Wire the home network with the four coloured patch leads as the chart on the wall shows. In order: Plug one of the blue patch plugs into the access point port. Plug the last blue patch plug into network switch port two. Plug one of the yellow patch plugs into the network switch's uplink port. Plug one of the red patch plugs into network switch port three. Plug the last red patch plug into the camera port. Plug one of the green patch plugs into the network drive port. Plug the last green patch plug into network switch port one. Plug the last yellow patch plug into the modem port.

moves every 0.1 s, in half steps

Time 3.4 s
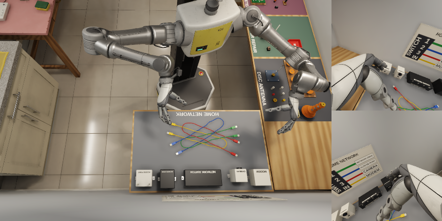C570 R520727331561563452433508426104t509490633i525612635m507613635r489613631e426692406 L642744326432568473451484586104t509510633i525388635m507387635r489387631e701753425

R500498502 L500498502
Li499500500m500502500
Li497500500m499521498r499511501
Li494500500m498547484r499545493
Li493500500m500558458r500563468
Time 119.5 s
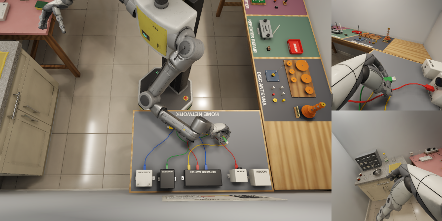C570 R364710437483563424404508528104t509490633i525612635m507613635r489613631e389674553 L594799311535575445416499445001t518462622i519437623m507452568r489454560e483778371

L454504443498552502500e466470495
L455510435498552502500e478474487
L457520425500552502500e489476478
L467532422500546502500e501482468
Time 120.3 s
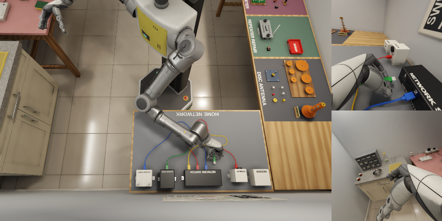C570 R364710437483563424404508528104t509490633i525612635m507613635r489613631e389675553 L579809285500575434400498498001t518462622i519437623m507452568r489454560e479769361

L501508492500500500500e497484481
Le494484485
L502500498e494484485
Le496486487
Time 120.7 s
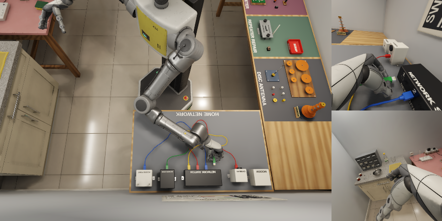C570 R364710437483563424404508528104t509490633i525612635m507613635r489613631e389675553 L579810284500575434400498498001t518462622i519437623m507452568r489454560e478766358

hold
hold
hold
L501500490
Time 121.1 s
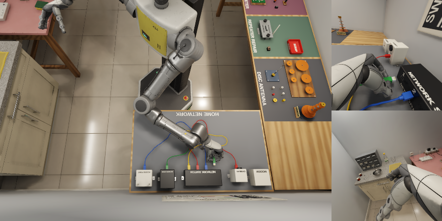C570 R364710437483563424404508528104t509490633i525612635m507613635r489613631e389675553 L579810283500575434400498498001t518462622i519437623m507452568r489454560e478766357

L501500478498498500500
L502500476
L501500480
L500500484
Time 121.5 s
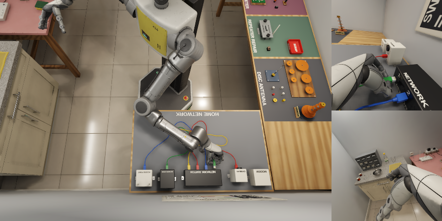C570 R364710437483563424404508528104t509490633i525612635m507613635r489613631e389675553 L579810279501575433400498497001t518462622i519437623m507452568r489454560e479763354

L501500490
L503498492
L503498492
L501500492
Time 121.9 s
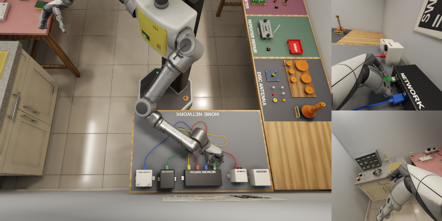C570 R364710437483563424404508528104t509490633i525612635m507613635r489613631e389675553 L579810277501574433400498497001t518462622i519437623m507452568r489454560e479762352

L501502492
hold
hold
hold
Lt502482493i503517491r500500501
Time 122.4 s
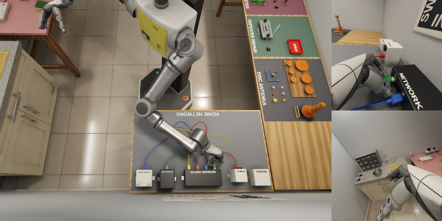C570 R364710437483563424404508528104t509490633i525612635m507613635r489613631e389675553 L579810276501574433400499497001t518462622i519437623m507452568r489454560e479762352

L503502496t503474488i505524485
L501502492t503473487i505525484
L502502488t503473487
L500502484t503473487i505525484r500500499
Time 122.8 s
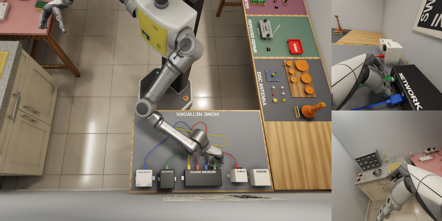C570 R364710437483563424404508528104t509490633i525612635m507613635r489613631e389675553 L579810275501575433400498497001t518461621i520437623m507452568r489453561e480762351

L501502482t503473487
L501504480t503473487
L501506478t503473487
L501506480t503473487
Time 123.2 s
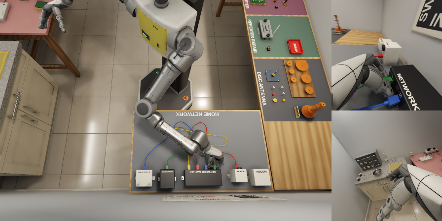C570 R364710437483563424404508528104t509490633i525612635m507613635r489613631e389674553 L579810274500575433400498497001t518462621i519437623m507452568r489454560e480761350

L501506478t503473488
L501506478500498500500t503473488
Lt503473487
Lt503473487
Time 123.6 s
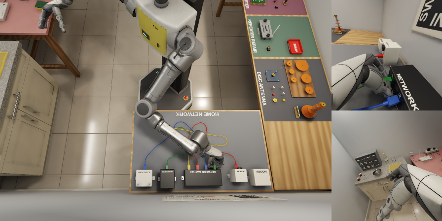C570 R364710437483563424404508528104t509490633i525612635m507613635r489613631e389674553 L579810274500575433400498497001t518462621i519438623m507452568r489454560e481761349

Lt503473487
L501506482t503473488
L499504492t503473488
L500502500t503473488
L499502506t503473487
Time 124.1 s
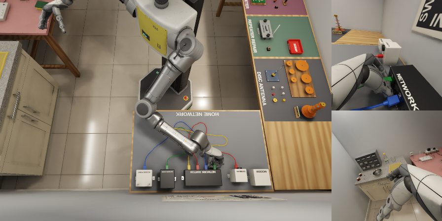C570 R364710436483563424404508528104t509490633i525612635m507613635r489613631e389674553 L579810274501574433400498497001t518462622i519437623m507452568r489454560e480761350

L501502508t503473487
L501502508t503473487
Lt503473487i505526483
Lt503473487
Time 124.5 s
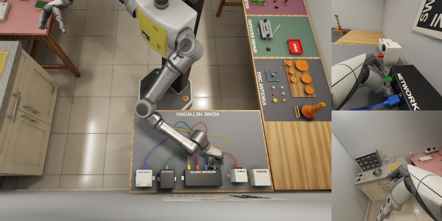C570 R364710437483563424404508528104t509490633i525612635m507613635r489613631e389675553 L579810274501574433400498497001t518461622i520437623m507452568r489454560e480761350

Lt503473487
Lt503474487
L501502496t503474487i505526483
L502504488t502480491i503520488
Lt501493498i501507497
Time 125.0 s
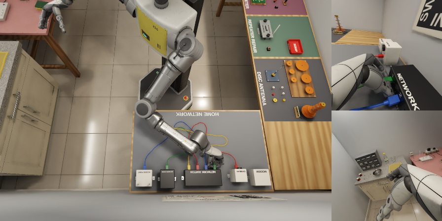C570 R364710437483563424404508528104t509490633i525612635m507613635r489613631e389675553 L579810274501575433400498496001t518461622i520437623m507452568r489454560e480761350

Lt500500501i500499500
L503502494t500501500
L504502499t500501500i500499500
L504502501t500501500i500499500
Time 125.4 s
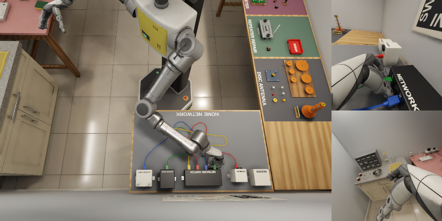C570 R364710437483563424404508528104t509490633i525612635m507613635r489613631e389675553 L579810274501574433400498497003t517463622i519436623m507452568r489454560e480761350

Lt500503500i500497500
Lt500504500
hold
L500500500t499504500
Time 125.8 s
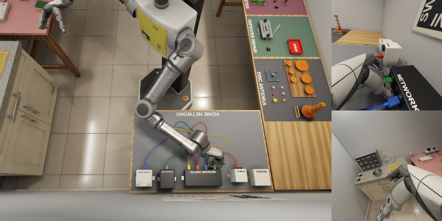C570 R364710437483563424404508528104t509490633i525612635m507613635r489613631e389675553 L580810274501574433400498497006t517464621i519433623m507452568r489454560e480761350

L499490506
L500478514500502500500t499504501
L498466528500508500500
L497460534500516500500t500500501m500501503r500501503
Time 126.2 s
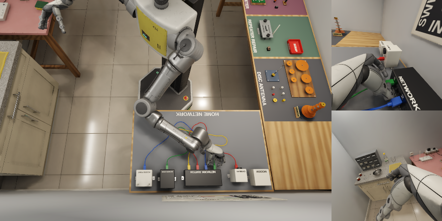C570 R364710437483563424404508528104t509490633i525612635m507613635r489613631e389675553 L579805278498575433400498500009t517468622i519433623m507452568r489454560e479762352

L497474522t500499500i499500500m500501507r500501506e517558551
L501490506500506500500m500502508r500501506e535580564
Lm500501508r500501506e550586570
L502502500m500500505r500501505e558582569
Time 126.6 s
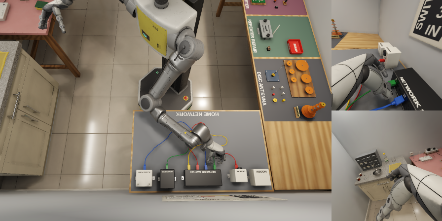C570 R364710437483563424404508528104t509490633i525612635m507613635r489613631e389675553 L578803279496575434400499505007t517467622i518433623m507454578r489455568e485777364

Lr500502504e567578567
Lm500499502r500501503e575572564
Le584566561
Le593558556
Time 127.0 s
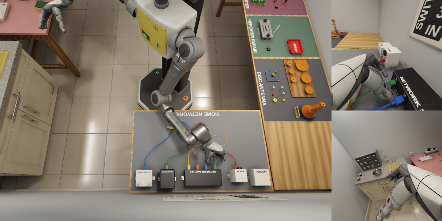C570 R364710437483563424404508528104t509490633i525612635m507613635r489613631e389674553 L578803279496575434400499504008t517467622i518433623m507453580r489457571e501792377

Le599552551
Le606544548
Le613536543
Le620528536
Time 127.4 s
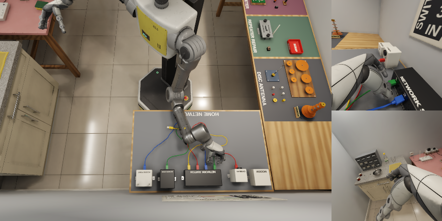C570 R364710437483563424404508528104t509490633i525612635m507613635r489613631e389674553 L578803279497575434400499504008t517467622i518433623m507453580r489457571e523801387

L504498499498502502500e625518531
Le628508525
L502496498e631496518
Le634486510
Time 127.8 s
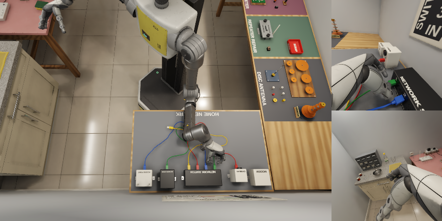C570 R364710437483563424404508528104t509490633i525612635m507613635r489613631e389674553 L578803279496574433400499504008t517467622i518433623m507453580r489457571e549803393

Le635476502
Le632466496
L502494500500504502500t500501500i500498500e626456493
L493484517500520500500t499505500i499495500e607458518
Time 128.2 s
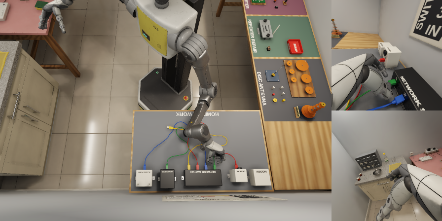C570 R364710437483563424404508528104t509490633i525612635m507613635r489613631e389674553 L578803280495574433400499506009t517467622i518432623m507453580r489457571e576797394

L482472538500540500500i499495500e587466552
L468472550500552500500e576468570
L462478553500556500500t500501500
L456486552500556500500
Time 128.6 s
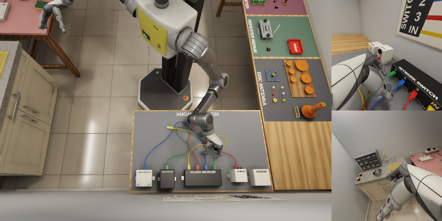C570 R364710437483563424404508528104t509490633i525612635m507613635r489613631e389674553 L570799291473575440409500541015t516471622i518427624m507453580r489457571e593790407

L452494549500556502500
L450498547500556502500e566446556
L450498549498556500500e570438547
L450498549498556500500
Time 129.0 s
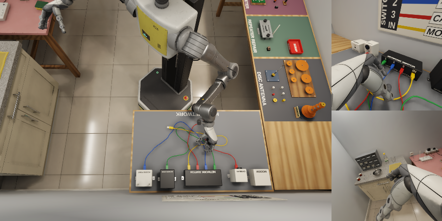C570 R364710437483563424404508528104t509490633i525612635m507613635r489613631e389674553 L559800303453576455431500572015t516471622i518427624m507453580r489457571e606779419

L450500549498556500500
L448500549500558500500
L446500549500558500500
L442500548498556502500
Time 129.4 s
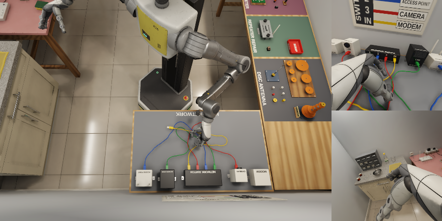C570 R364710437483563424404508528104t509490633i525612635m507613635r489613631e389674553 L547801314440577477465500594015t516471622i518427624m507453580r489457571e618765422

L442502548498556502500e556424466
L442508548500556500500e552424449
L442514548500554500500e542432437
L447520543498548502500e527448439
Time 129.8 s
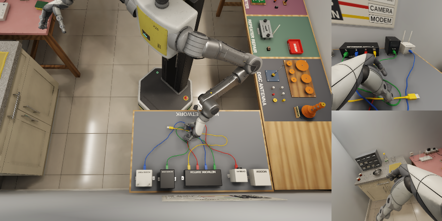C570 R364710437483563424404508528104t509490633i525612635m507613635r489613631e389674553 L535805326436577502502499600015t516471622i518427624m507453580r489457571e628752414

L456522536498538502500
L468516526500524502500
L478510515
L487504506498504500500
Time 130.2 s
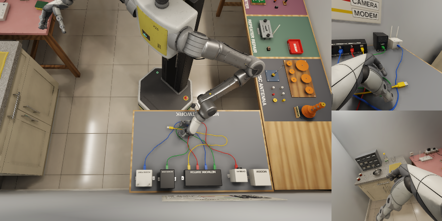C570 R364710437483563424404508528104t509490633i525612635m507613635r489613631e389674553 L529809332436576511516499599015t516471622i518427624m507453580r489457571e629748407

L493502503
L498500502
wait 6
L500498502
hold
hold
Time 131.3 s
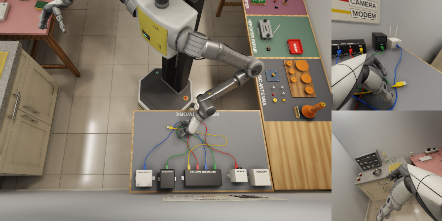C570 R364710437483563424404508528104t509490633i525612635m507613635r489613631e389674553 L528809332437577510516500599015t516471622i518427624m507453580r489457571e629750407

hold
L493502503
L483504506
L468510509
L458514512500502500500
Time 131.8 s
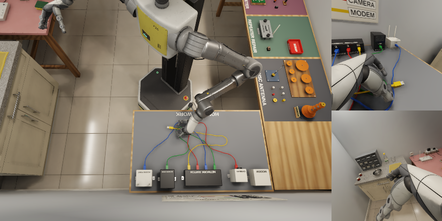C570 R364710437483563424404508528104t509490633i525612635m507613635r489613631e389674553 L524810333437577510516500599015t516471622i518427624m507453580r489457571e626754408

L454520513
L458526512500502500500
L473524508
L489518504
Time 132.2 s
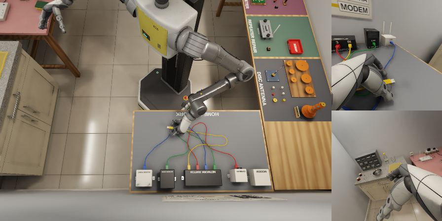C570 R364710437483563424404508528104t509490633i525612635m507613635r489613631e389674553 L515815335437577511517500598015t516471622i518427624m507453580r489457571e621763408

L502510502
L508502499t500498500i500502500
L508500499t501495500i501505500
L506502499
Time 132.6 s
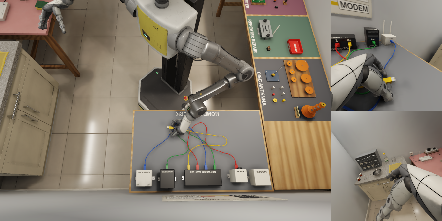C570 R364710437483563424404508528104t509490633i525612635m507613635r489613631e389674553 L516817335437577511518500598012t516470622i518429624m507453580r489457571e621763408

Lt501495500i501505500
Lt501495500i500505500
Lt501495500i500505500
Lt501495500i500505500
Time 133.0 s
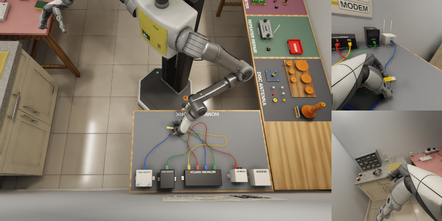C570 R364710437483563424404508528104t509490633i525612635m507613635r489613631e389674553 L516817335437577511518500598003t517464622i518435624m507453580r489457571e621763408

Lt500499500i500501500
Lt500496498i501505497m500500499r500500499
Lt501491496i502509495m500500496r500500497
Lt501487495i502513494
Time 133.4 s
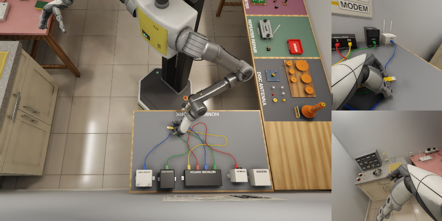C570 R364710437483563424404508528104t509490633i525612635m507613635r489613631e389674553 L516817335437577511518500598001t518462622i519437623m507453579r489456570e621763408

Lt501488496i502512495m500500496r500500497
Lt501488496m500500497r500500497
Lt501488496m500500497r500500497
Lt501488496m500500497r500500497
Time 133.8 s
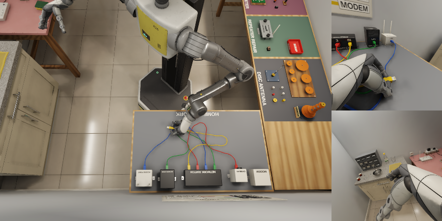C570 R364710437483563424404508528104t509490633i525612635m507613635r489613631e389674553 L516817335437577511518500598001t518462622i519437623m507453574r489456566e621763408

L502498500t501488496m500500497r500499497
L504486501
L508470499500498500500t501488496m500500497r500499497
L517450496500492500500
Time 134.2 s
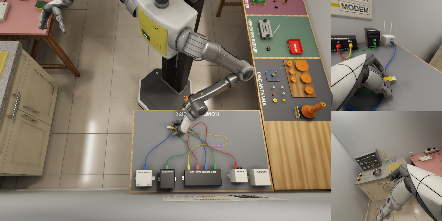C570 R364710437483563424404508528104t509490633i525612635m507613635r489613631e389674553 L517814335437577511517500599001t518462622i519437623m507453571r489455563e622761408

L531434493500484500500
L559434485500476500500t501488496m500499498r500499498e522464540
L586444477500468502500e522460556
L605464471500462502500
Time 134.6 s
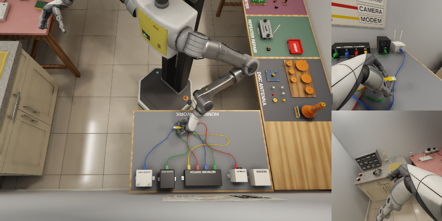C570 R364710437483563424404508528104t509490633i525612635m507613635r489613631e389674553 L529801331436577501500500600001t518462622i519437623m507452568r489454560e626754416

L614486469500458500500
L618498467500454500500
L620502467500452500500
L620504467500450500500
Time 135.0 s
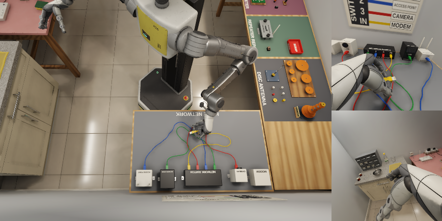C570 R364710437483563424404508528104t509490633i525612635m507613635r489613631e389674553 L553799324438576481469499595001t518462622i519437623m507452568r489454560e624753431

L618502465500450500500t501488496r500499500e471526544
L618504465502448500500t501488496e469532530
L616504465502446498500t501488496e467542517
L616502467500446498500t501488496e467546507
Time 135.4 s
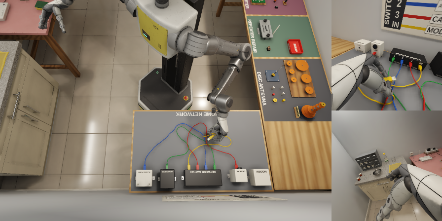C570 R364710437483563424404508528104t509490633i525612635m507613635r489613631e389674553 L578799316449576461437498578001t518462622i519437623m507452568r489453560e619759438

L616502465500446498500t501488496e471544494
L616502465500446498500t501488496e473542480
L615502465500448498500t501488496e476542468
L615504465500450500500t501488496e482538459
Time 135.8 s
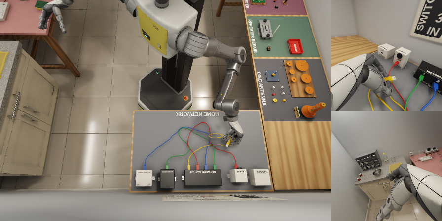C570 R364710437483563424404508528104t509490633i525612635m507613635r489613631e389674553 L603799308467577445413498549001t518462622i519437623m507452568r489453560e614767435

L615502463500452500500t501488496e487532450
L617502463500452498500t501488496e493526440
L615504461500456498500t501488496e496520433
L608512452500460498500t501488496e493520422
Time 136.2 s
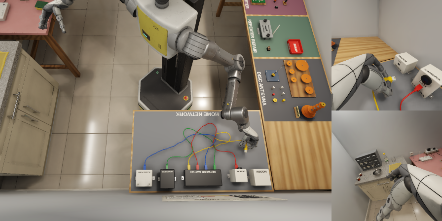C570 R364710437483563424404508528104t509490633i525612635m507613635r489613631e389674553 L628800300486577438402497519001t518462622i519437623m507452568r489453560e613771424

L595522444502464498500t501488496e489520413
L566536439502472498500t501488496e482522414
L537542441500482498500t501488496e479522424
L515536456t501488496
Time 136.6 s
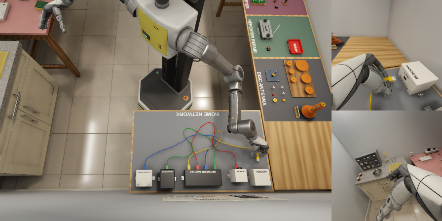C570 R364710437483563424404508528104t509490633i525612635m507613635r489613631e389674553 L644806287498577437400497499001t518462622i519437623m507452568r489453560e611775407

L504524474t501488495
L500512488t501488495
L501506494t501488496
Lt501488496
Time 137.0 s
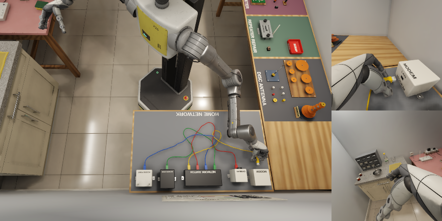C570 R364710437483563424404508528104t509490633i525612635m507613635r489613631e389674553 L644810283499577437400498498001t518462622i519437623m507452568r489453560e609777402

Lt501488496
Lt501488496
Lt501488496i502511495
Lt501488496
Lt501488495
Lt501488496
Lt501488496
L500498500t501488496
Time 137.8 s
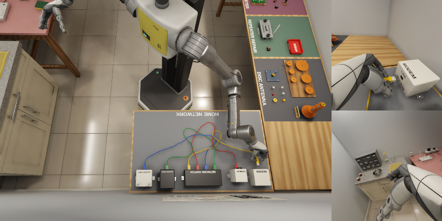C570 R364710437483563424404508528104t509490633i525612635m507613635r489613631e389674553 L644810283499577437400498498001t518462622i519437623m507452568r489453560e608777402

L499498492498500500500t501488496
L498498484496500497500t501488496
L499498480t501488495
L500498484t501488495
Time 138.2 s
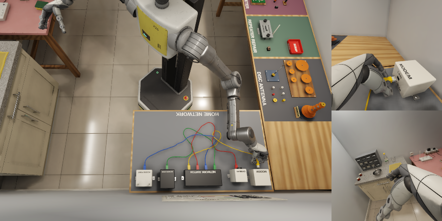C570 R364710437483563424404508528104t509490633i525612635m507613635r489613631e389674553 L644810279500576435400499498001t518462622i519437623m507452568r489453560e608777400

L500498488498502500500t501488496
L499498492t501488496
L501498492t501488496
L501500492t501488496
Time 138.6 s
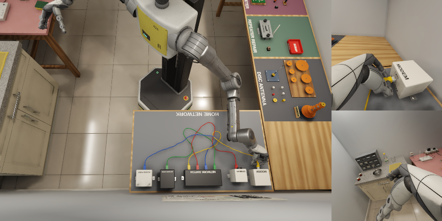C570 R364710437483563424404508528104t509490633i525612635m507613635r489613631e389674553 L644810277500576435400499499001t518462622i519437623m507452568r489453560e607777397

L501500494t501488496
L501500494t501488495
Lt501488495
Lt501488496
